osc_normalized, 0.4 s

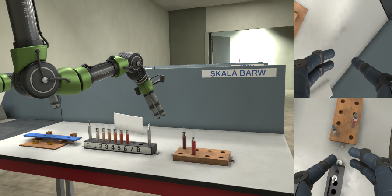R 571 -248 175, 27 -36 -89, -77 -64 2, 21, tips 0 -20 145, 12 18 146, -12 19 147. L 465 442 167, 44 25 -87, 47 76 45, 30, tips 0 24 145, 12 -23 147, -12 -23 147. Base. Camera -157 -962 363, 67 73 -12, 73 -68 -4

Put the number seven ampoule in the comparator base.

[0.175, -0.514, -0.155, -0.021, -0.046, -0.045, 0.67, 0.000, 0.000, 0.000, 0.000, 0.000, 0.000, 0.000, 0.000, 0.000, 0.001, -0.002, 0.001, 0.000, 0.000, 0.000, 0.52, 0.000, 0.000, 0.000, 0.000, 0.000, 0.000, 0.000, 0.000, 0.000, 0.000, 0.000, 0.000]
